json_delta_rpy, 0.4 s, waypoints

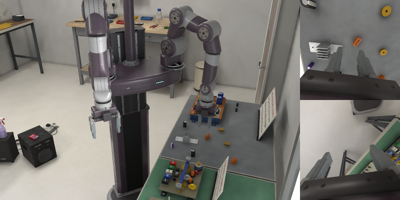R 321 -260 245, 0 0 -100, 0 100 0, 94. L 261 280 94, -1 0 -100, 69 72 0, 38. Base. Camera 1322 -490 938, -81 35 -47, 40 91 -1

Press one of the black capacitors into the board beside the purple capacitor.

{"right": {"position": {"x": -0.7, "y": -1.1, "z": -0.4}, "rotation": {"roll": 0.1, "pitch": 0.0, "yaw": 0.0}}, "left": {"position": {"x": 87.3, "y": -110.9, "z": -21.3}, "rotation": {"roll": -0.2, "pitch": -0.3, "yaw": 0.0}}, "base": {"forward": 0.0, "left": -0.1, "turn_left": 0.0}}
